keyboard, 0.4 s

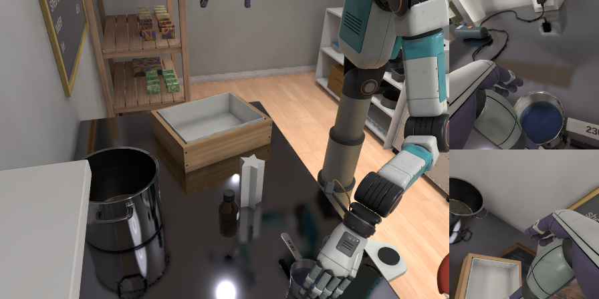R 3 209 964, 0 100 0, -100 0 -10, 93, tips 15 -10 122, 21 103 119, 4 105 123, -13 105 119, -28 101 98. L 195 653 471, -27 95 16, 49 -1 87, 93, tips 15 10 122, 21 -103 119, 4 -105 123, -13 -106 119, -28 -102 98. Camera 718, 0 57 82, 100 0 0

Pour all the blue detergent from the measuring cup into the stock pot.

L> a10 f33 w6 x5 thumb 0 -11 2 index 0 5 2 middle 0 3 0 ring 0 4 0 little 0 2 1
